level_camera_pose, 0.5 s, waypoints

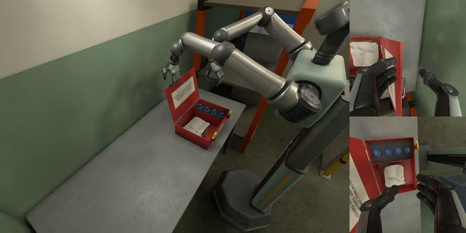R 265 594 970, 17 98 -12, 79 -21 -57, 38, tips 0 -29 145, 23 27 146, 0 27 147, -23 27 146. L -44 578 969, -23 96 17, -77 -29 57, 50, tips 0 35 145, 23 -33 146, 0 -33 146, -23 -33 146. Base. Camera 1016, -1 69 73, 100 1 0
R566648492517598488579479443038t500500500i500500500m500500500r500500500 L489645492477596517423471557050t500500500i500500500m500500500r500500500 B500500500

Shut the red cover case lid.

R567649492517598488579479443038m500499500 L490645492477596517423471557050
